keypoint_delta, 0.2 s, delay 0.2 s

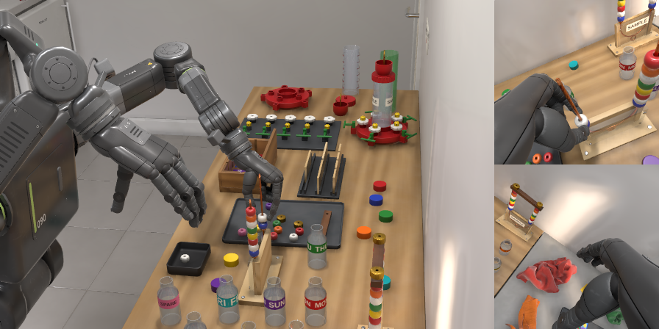R -149 482 824, 0 100 0, 98 0 -20, 96, tips 15 -12 123, 21 106 124, 4 106 125, -13 107 122, -28 104 102. L -6 774 1275, -7 94 -33, -98 -1 20, 8, tips 15 -30 124, 16 -62 126, 7 -44 66, -10 -42 59, -21 -40 53. Base. Camera 914, -2 46 89, 100 5 0

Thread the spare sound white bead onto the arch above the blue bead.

R500500500 L499504501509500498494500501t500495499i501506499r500500500l500500500 B500500500
